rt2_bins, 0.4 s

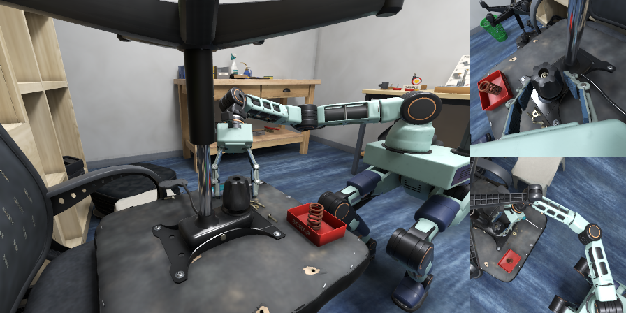R 707 -42 626, 31 66 -69, 91 -42 2, 77. Base. Camera 942 390 886, -45 -83 -33, -88 47 0

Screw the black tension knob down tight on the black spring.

0 128 128 128 128 128 129 202 128 128 128
